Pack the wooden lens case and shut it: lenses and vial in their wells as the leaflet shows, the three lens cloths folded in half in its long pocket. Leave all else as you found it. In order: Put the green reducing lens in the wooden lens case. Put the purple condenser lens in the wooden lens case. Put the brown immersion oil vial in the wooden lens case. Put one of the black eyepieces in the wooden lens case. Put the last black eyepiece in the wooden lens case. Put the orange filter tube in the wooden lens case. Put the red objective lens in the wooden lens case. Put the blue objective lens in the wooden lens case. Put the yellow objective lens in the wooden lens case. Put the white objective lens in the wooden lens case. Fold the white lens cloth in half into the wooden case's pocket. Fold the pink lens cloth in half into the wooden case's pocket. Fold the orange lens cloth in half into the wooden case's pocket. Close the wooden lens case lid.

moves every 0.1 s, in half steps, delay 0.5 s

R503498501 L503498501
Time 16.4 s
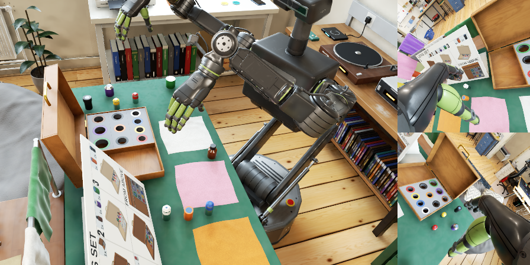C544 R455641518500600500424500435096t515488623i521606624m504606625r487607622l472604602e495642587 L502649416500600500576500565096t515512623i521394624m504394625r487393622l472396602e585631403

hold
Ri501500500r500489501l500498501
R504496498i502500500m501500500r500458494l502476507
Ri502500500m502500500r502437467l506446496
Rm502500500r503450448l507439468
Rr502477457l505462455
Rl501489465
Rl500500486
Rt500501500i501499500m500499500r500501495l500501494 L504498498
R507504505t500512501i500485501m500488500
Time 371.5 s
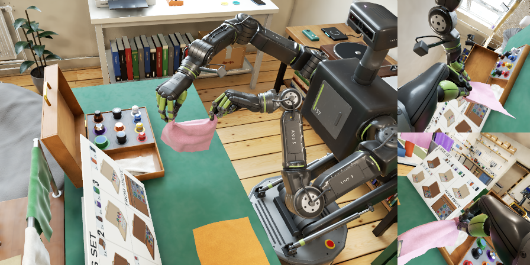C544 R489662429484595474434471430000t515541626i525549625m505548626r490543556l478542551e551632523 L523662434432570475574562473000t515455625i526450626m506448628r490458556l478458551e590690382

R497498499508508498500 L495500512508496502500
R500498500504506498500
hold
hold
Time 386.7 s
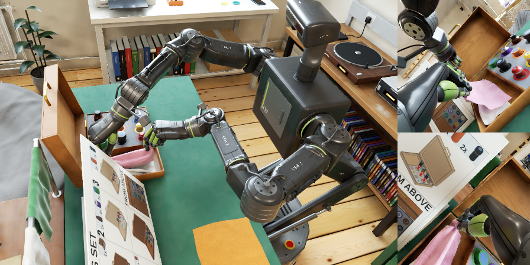C544 R443688411494600493417491446000t514541626i525549625m505548626r490543556l478542551e502639495 L476689421447583484584554498000t515455625i526450626m506448628r490458556l478458551e550659356

hold
hold
L503498501
hold
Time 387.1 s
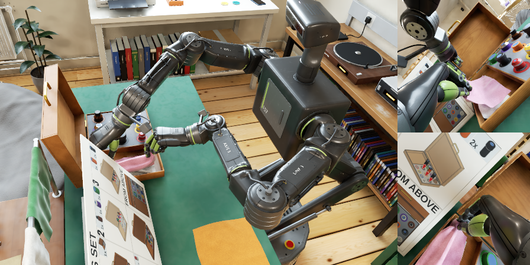C544 R443692409494599491416490447000t514541626i525549625m505548626r490543556l478542551e503639494 L477692419446582484584555498000t515455625i526450626m506448628r490458556l478458551e552662355

R500498504 L501498506
R499496510503500501500 L498496513
R496496518503498501500 L496496518
R496494523503498501500 L495496523499500498500
R494498526505498502500 L495498528501500497500e480496522
R493502524505496502500 L493500529e480494525
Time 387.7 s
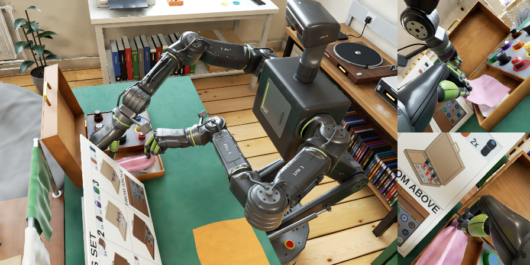C544 R443692409494599491416490447000t514541626i525549625m505548626r490543556l478542551e503640494 L477693419446583484584555498000t515455625i526450626m506448628r490458556l478458551e552662355

R495506523505496502500 L494504526501500497500
R495510523504498500500 L494508526
R494510522505498502500 L493508524501500497500
R495514521505498502500 L495512523
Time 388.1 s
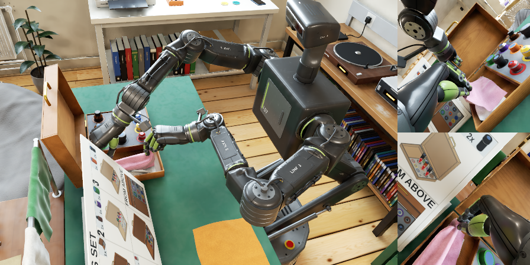C544 R442692413493600494417491446000t514541626i525549625m505548626r490543556l478542551e502639496 L475692423447583484584554498000t515455625i526450626m506448628r490458556l478458551e548661359

R495516519505498502500 L495514521501500497500
R496518518505496502500 L495516521501500497500
R497520515505496502500 L495516521501500497500
R498520513505498502500 L498518517501500497500
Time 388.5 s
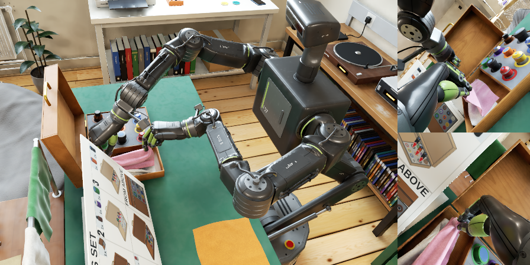C544 R440694418493600497418492443000t514541626i525549625m505548626r490543556l478542551e501639499 L474694429448584484585552499000t515455625i526450626m506448628r490458556l478458551e544662363

R499522510504498500500 L498522513
R501522506504498500500 L499522510502500499500
R502520504504498503500 L499520507501500497500e495504507
R501514502504498503500e501506493 L502516504501500497500
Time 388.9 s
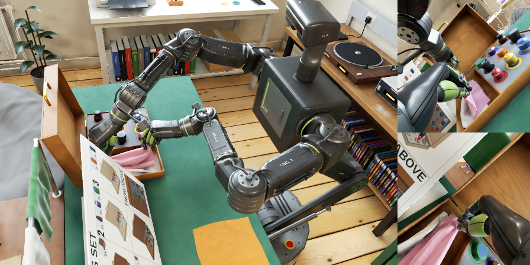C544 R439698421492600501419494441000t514541626i525549625m505548626r490543556l478542551e500641501 L472698433450585484587550499000t515455625i526450626m506448628r490458556l478458551e542664367

R501510502503498501500 L503510501
R502502499 L501504502
R503506501
hold
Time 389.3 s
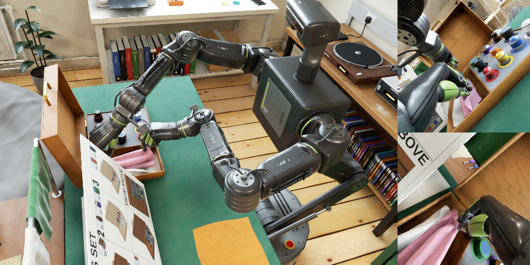C544 R439704423491599505420496440000t514541626i525549625m505548626r490543556l478542551e500644501 L471703435452586485587549499000t515455625i526450626m506448628r490458556l478458551e540666369

hold
hold
hold
R502490499 L504492498
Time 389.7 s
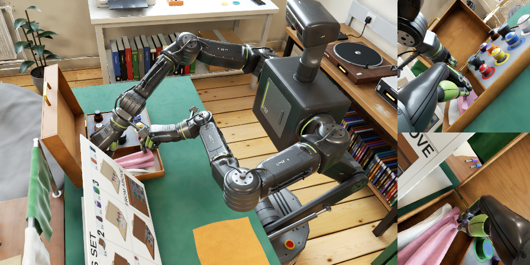C544 R438705423491599506421496439000t514541626i525549625m505548626r490543556l478542551e500644500 L471705436452587485588548500000t515455625i526450626m506448628r490458556l478458551e540667370

R503480496 L504484495
R503468494 L504472491499500503500
R505462493 L505464488498500505500
R506458490498500501500 L507460487498500505500
R506456490 L507458487498500505500
R503454494498500501500 L508456489498500505500
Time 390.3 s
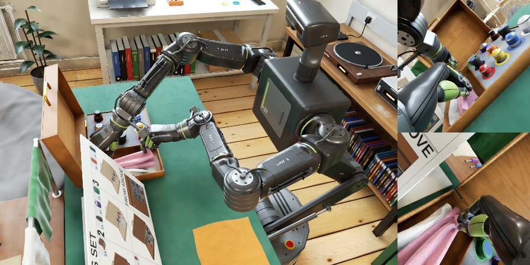C544 R438704423491599506421496439000t514541626i525549625m505548626r490543556l478542551e500643500 L472704435452587485588548500000t515455625i526450626m506448628r490458556l478458551e540666369

R503452496e508480493 L507456492498500505500
R501454502498500501500 L503458496498500505500
R499454507 L502456504498500505500
R497456515498500501500 L500456512498500505500e497474506
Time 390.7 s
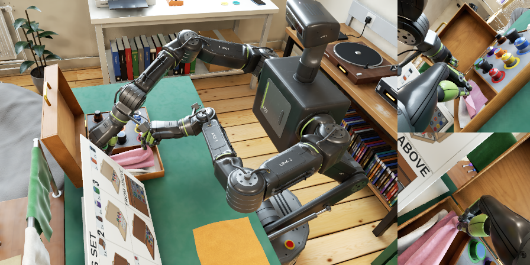C544 R439696421491599505421496439000t514541625i525549625m505548626r490543556l478542551e501640499 L472696432449585484586551499000t515455625i526450626m506448628r490458556l478458551e542663366

R495458521 L498458517498500505500
R495458523498500501500 L497460520498500505500
R495460523 L497458520498500505500
R492464527498500501500e502482520 L495462521498500505500
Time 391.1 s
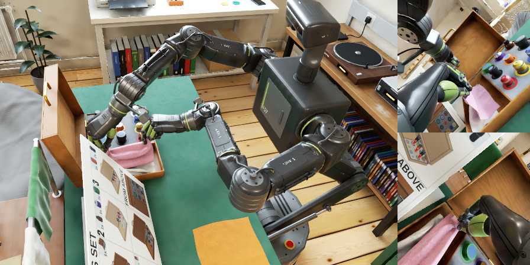C544 R439686421490599504421495439000t514541625i525549625m505548626r490543556l478542551e502636500 L473687431446582483584555498000t515455625i526450626m506448628r490458556l478458551e543659365

R493466529 L495464523498500505500
R495472528498500501500 L497468524498500505500
R496480525 L497476520498500505500
R496484518 L498482513
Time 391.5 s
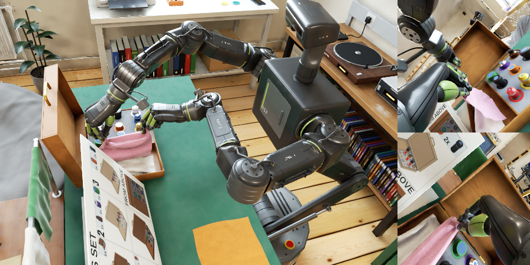C544 R438678425489599503421493439000t514541625i525549625m505548626r490543556l478542551e503634504 L472679435443580483581558498000t515455625i526450626m506448628r490458556l478458551e541654369

R497488511 L499486507499500503500
L502492504
hold
R503498501
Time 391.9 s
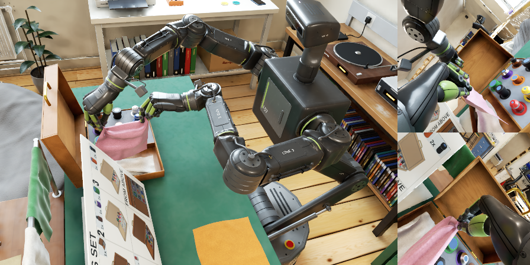C544 R436672431489599502421492439000t514541625i525549625m505548626r490543556l478542551e503631508 L470672440440577482579561497000t515455625i526450626m506448628r490458556l478458551e539651373

L503498501
hold
hold
hold
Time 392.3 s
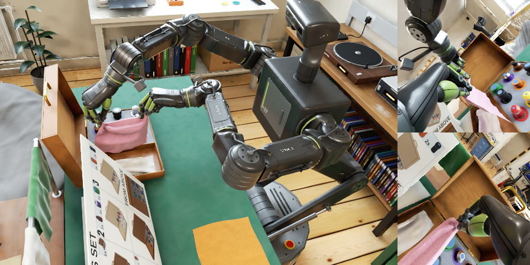C544 R436671432489599502421492439000t514541626i525549625m505548626r490543556l478542551e503630509 L470671440439577481579562497000t515455625i526450626m506448628r490458556l478458551e539650374

hold
hold
hold
hold
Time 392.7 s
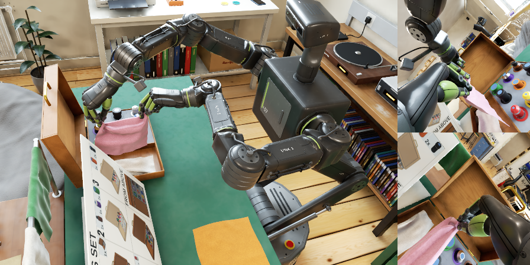C544 R436671433489599502421492439000t514541625i525549625m505548626r490543556l478542551e503630509 L470671441439577481578562497000t515455625i526450626m506448628r490458556l478458551e538650374

hold
R503504501 L503502501
R501510502498500501500 L503510501
R500520504498502501500 L503518501501500497500
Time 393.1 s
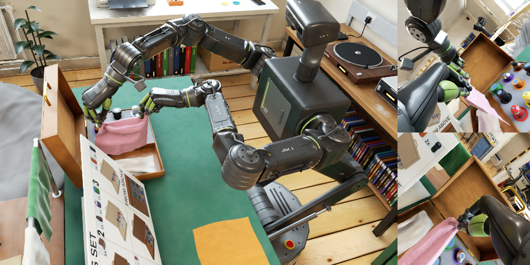C544 R436671433489599502421492439000t514541625i525549625m505548626r490543556l478542551e503630509 L470671441439577481578562497000t515455625i526450626m506448628r490458556l478458551e538650374

R503526505497502499500 L503524501
R504528500497502499500 L504528498e501508497
R505528493497502499500 L505528493501500497500e504508491
R507526484496502497500 L507524484
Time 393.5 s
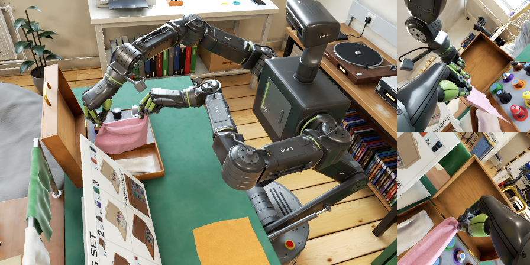C544 R436672433489599501421492439000t514541625i525549625m505548626r490543556l478542551e503631510 L470672441439577481578562497000t515455625i526450626m506448628r490458556l478458551e538651374

R509522479496502497500 L509522479
R510520476497502499500e499502482 L510520476501500497500
R512520475497502499500 L508520477
R512520475497502499500 L509522479
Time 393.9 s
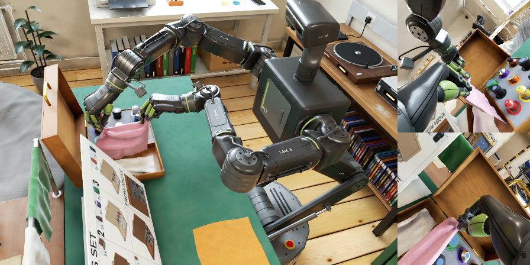C544 R436679433489599500420491441000t514541625i525549625m505548626r490543556l478542551e502633511 L470678440440578482580560497000t515455625i526450626m506448628r490458556l478458551e538653374

R510522476497502499500 L509522479501500497500
R508520477497504499500 L508520477
R510520476496504497500 L508520477
R512520475 L508520477501500497500
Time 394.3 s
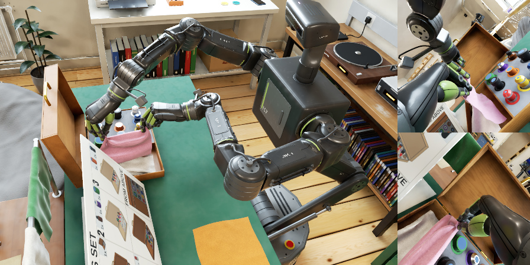C544 R438683428491600497419491442000t514541625i525549625m505548626r490543556l478542551e502634508 L472683435442579482581559497000t515455625i526450626m506448628r490458556l478458551e541656369

R510520476496502500500 L508520477
R511518474496502500500 L510518476
R512516473496502497500 L510516476501500497500
R511512471496502497500 L509516475e519502476
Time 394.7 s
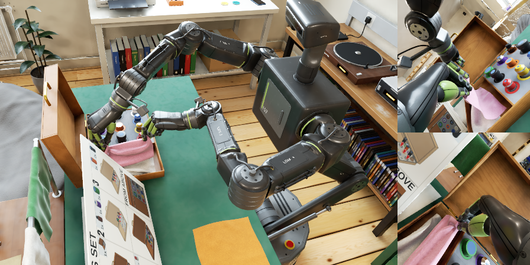C544 R439689422492600495418491444000t514541625i525549625m505548626r490543556l478542551e501637504 L473688431443580482581558498000t515455625i526450626m506448628r490458556l478458551e543659365

R510514472497502499500 L509516475
R508512477497502499500 L508512477
R508508482497502499500 L506510483501500497500
R507504487 L506506490
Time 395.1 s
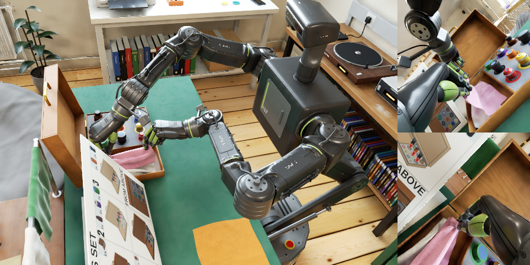C544 R441693417493599493417490445000t514541625i525549625m505548626r490543556l478542551e501639500 L475693425444581483583556498000t515455625i526450626m506448628r490458556l478458551e547662360

R505504493 L505504493
hold
hold
hold
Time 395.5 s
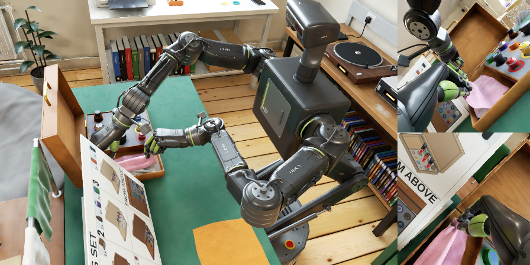C544 R443696411494599491416490447000t514541625i525549625m505548626r490543556l478542551e501642496 L476696421445582483583555498000t515455625i526450626m506448628r490458556l478458551e550663356

hold
hold
L501496502
hold
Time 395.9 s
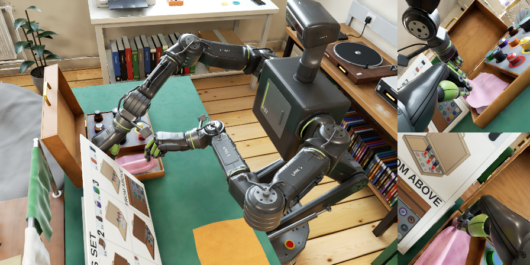C544 R443697410494599491416490447000t514541625i525549625m505548626r490543556l478542551e502642495 L477697419445582484583555498000t515455625i526450626m506448628r490458556l478458551e551663355

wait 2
R500496504 L499498507
R499496507503500501500 L499498510
R499498514503498501500e499494503 L497498515501500497500
R496498518505498502500 L495498521
R495498521505498502500 L495498523
R495500521507498501500 L495502523501500497500
R495504519507496501500 L495502523
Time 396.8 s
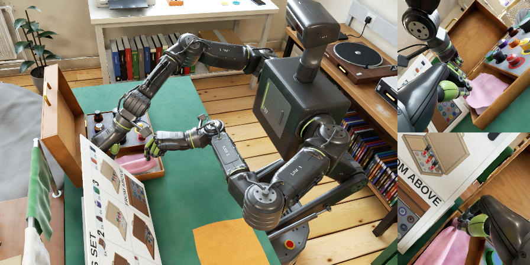C544 R443696410494599492416490447000t514541625i525549625m505548626r490543556l478542551e502642495 L476697420445582484583555498000t515455625i526450626m506448628r490458556l478458551e550663356

R495506519506496503500 L495506523501500497500
R495510519506498503500 L495508523501500497500e483500523
R496510518507498501500 L495508521501500497500
R498510517507496501500 L495508521501500497500
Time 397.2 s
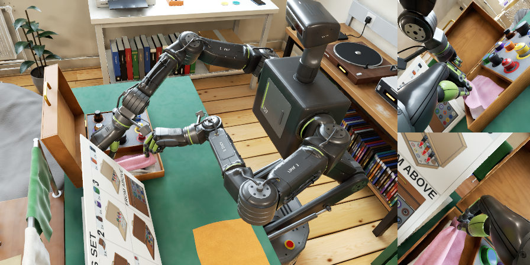C544 R442697414493600496417492445000t514541625i525549625m505548626r490543556l478542551e501641497 L475697425447583484585553498000t515455625i526450626m506448628r490458556l478458551e547663360

R497510515505496502500 L495512521
R497512515506498503500 L495512521501500497500
R497514515508498502500 L496514518
R497514515507498501500 L496512518501500497500
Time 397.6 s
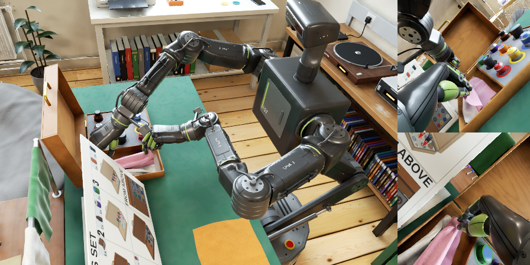C544 R440699418492600501418494443000t514541625i525549625m505548626r490543556l478542551e501642498 L473699429449585484586552499000t515455625i526450626m506448628r490458556l478458551e544664364

R496514514507498501500 L496514518501500497500
R498512513505498502500 L497512515
R500510509505498502500 L498510513502500499500
R499506507504498503500 L500506509
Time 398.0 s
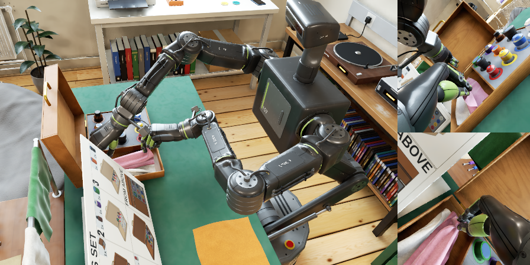C544 R439702422490599506420496441000t514541625i525549625m505548626r490543556l478542551e500643499 L472702434451586485587550499000t515455625i526450626m506448628r490458556l478458551e541666368

L501502506
R501500502
L501498502499500498500
hold
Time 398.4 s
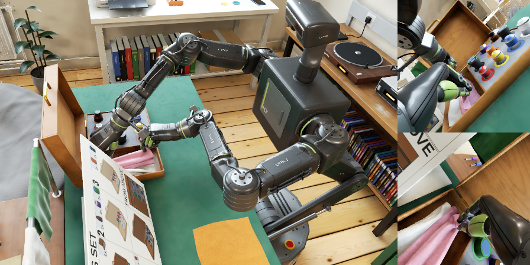C544 R438705424490599510420498439000t514541625i525549625m505548626r490543556l478542551e500644500 L471705437452586485587548499000t515455625i526450626m506448628r490458556l478458551e540668371

hold
hold
hold
hold
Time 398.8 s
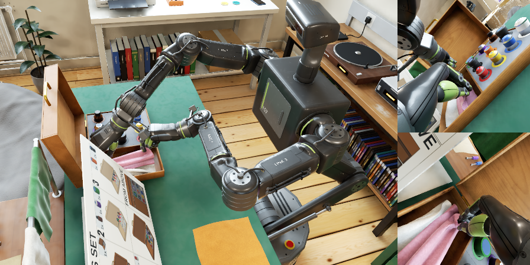C544 R438706425489599511421498439000t514541625i525549625m505548626r490543556l478542551e500644500 L471706437453587485588548500000t515455625i526450626m506448628r490458556l478458551e539668371

L504498498
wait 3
R504494498497500499500 L504494498
R504488495495502498500 L503490494498500501500e503490494
R504482491491506496500 L505484488e503482494
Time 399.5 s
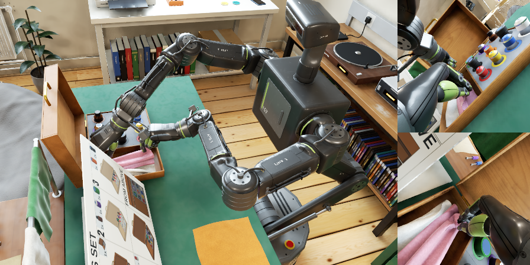C544 R438706425489599511421498439000t514541626i525549625m505548626r490543556l478542551e500644500 L471706437453587485588548500000t515455625i526450626m506448628r490458556l478458551e539668371

R505480488486506496500 L507480484497500499500
R507480487484506495500e501494502 L510480481496500500500
R506474485482508496500e502488504 L507474480496500500500
R507476484484508495500 L507478480496500500500
R507478484483508494500 L507478480496500500500
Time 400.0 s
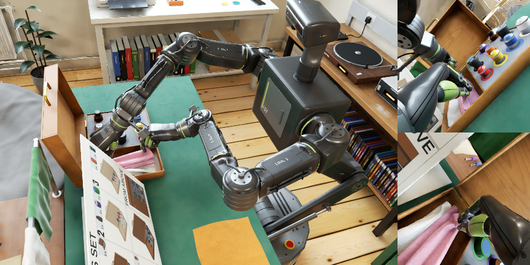C544 R438704423491599507420497440000t514541625i525549625m505548626r490543556l478542551e500643500 L471704436452586485588548499000t515455625i526450626m506448628r490458556l478458551e540666370

R506478483481508495500 L509478479496500500500
R506480483482508496500 L510482476497500499500
R508484482484506495500 L509486475497500499500
R511488478484506495500 L511488474495500498500
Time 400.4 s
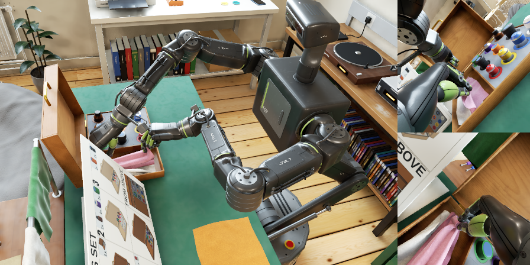C544 R440700420494600495417493445000t514541625i525549625m505548626r490543556l478542551e500642501 L473700431452586482588548498000t515455625i526450626m506448628r490458556l478458551e542663367

R511494478483508494500 L511492474
R512496475484508495500 L512496473496500500500
R512500475489504497500 L512500473496500500500
R512504475495502498500 L511502474496500500500e518494479
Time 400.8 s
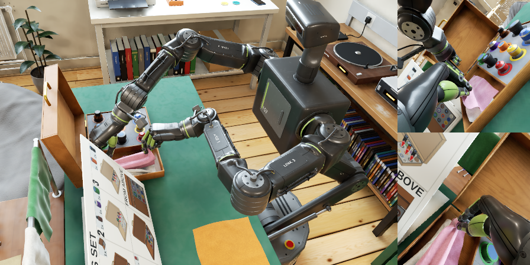C544 R441696415497598482413489451000t514541626i525549625m505548626r490543556l478542551e500642502 L474697426453586480588548496000t515455625i526450626m506448628r490458556l478458551e545661363

R508512482 L509510479496500500500
R507518487 L506518485496500500500
R504520495 L503522494496500500500
R503518501 L503518496
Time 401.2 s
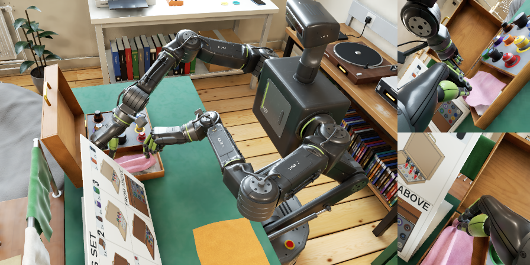C544 R443696410500596472411487456000t514541626i525549625m505548626r490543556l478542551e500643501 L476696420453585477588547495000t515455625i526450626m506448628r490458556l478458551e549660358

R503512501 L502512499497500499500
R501506502 L503508501
R503502501
hold
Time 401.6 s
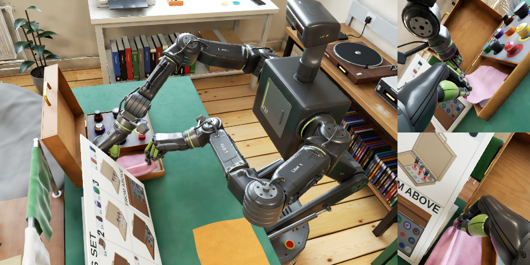C544 R444699406500596471411487457000t514541625i525549625m505548626r490543556l478542551e500644499 L477699416453584474588547493000t515455625i526450626m506448628r490458556l478458551e551661356

hold
hold
R500498504501498502500 L500498504
R498498508504498503500 L498498508503500501500
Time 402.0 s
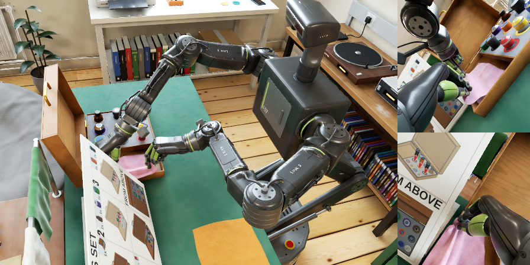C544 R444702406500596471411487457000t514541625i525549625m505548626r490543556l478542551e500646498 L478702416453584473588547492000t515455625i526450626m506448628r490458556l478458551e550662356

R496498514508498502500 L497500515
R496498518510496501500 L495502521503500501500
R496498518511494503500 L495502523504500500500
R495500521512494505500 L495500523504500500500
R495500521512494505500e502492499 L495500523504500500500e486500517
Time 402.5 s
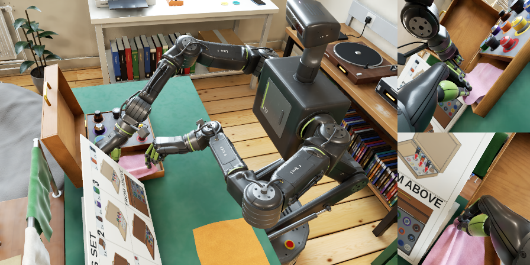C544 R444702407499596473411487456000t514541625i525549625m505548626r490543556l478542551e500646499 L477702417453584474588547493000t515455625i526450626m506448628r490458556l478458551e550662357

R495502521512494505500 L495502523504500500500e486500517
R495502519514494504500 L495502523505500502500e489504513
R495504519513494502500 L495504523505500502500
R496504518511494503500 L495504523504500500500
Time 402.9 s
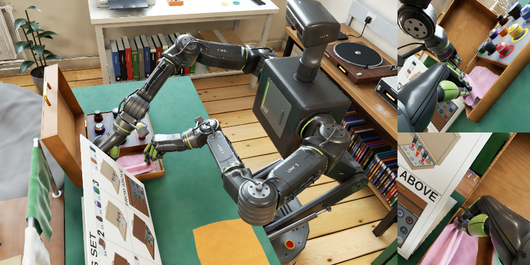C544 R443702411498598480413489452000t514541625i525549625m505548626r490543556l478542551e500645499 L476703421453585476588547494000t515455625i526450626m506448628r490458556l478458551e547664360

R495504521512494505500 L495504523504500500500
R495504521514494504500 L495502521504500500500
R495504519514494504500 L496502523505500502500
R496504518512494505500 L495502523
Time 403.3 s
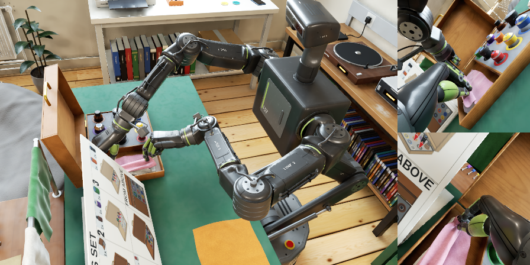C544 R441703415496599489416491447000t514541625i525549625m505548626r490543556l478542551e500644499 L474704426453586480588548496000t515455625i526450626m506448628r490458556l478458551e545665363

R496504518512496505500 L494504522504500500500
R497504515511496503500 L495502521504500500500
R500502512508496502500 L498502517
R500502509505496502500 L500500512503500501500
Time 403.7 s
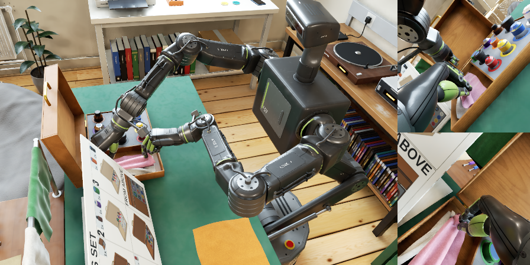C544 R440704420494600499418494443000t514541626i525549625m505548626r490543556l478542551e500644500 L473705431453586483588548498000t515455625i526450626m506448628r490458556l478458551e542666366

R499500507504498503500 L499498507
hold
hold
L503498501
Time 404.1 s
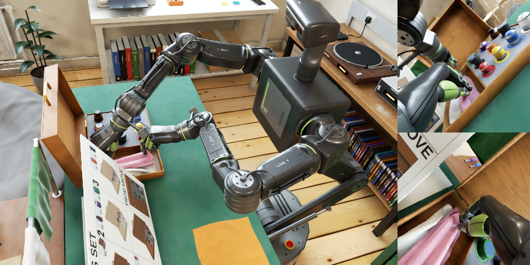C544 R439706423491599506420497440000t514541625i525549625m505548626r490543556l478542551e500644500 L472706435453587485588548499000t515455625i526450626m506448628r490458556l478458551e540668370

hold
hold
hold
hold
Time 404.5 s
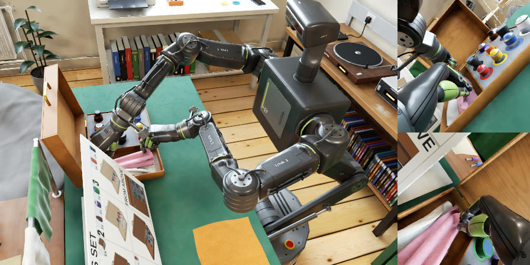C544 R438706424490599507421497439000t514541626i525549625m505548626r490543556l478542551e500644500 L471706436453587486588548499000t515455625i526450626m506448628r490458556l478458551e540669370

R502498499
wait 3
R502498504503500501500 L502498504
R499500507 L500500509e495494507
R498500508503500501500 L500500512
R497502511503500501500 L501500513
R499502510504500503500 L500500512
R499502507 L499498507
L502496504
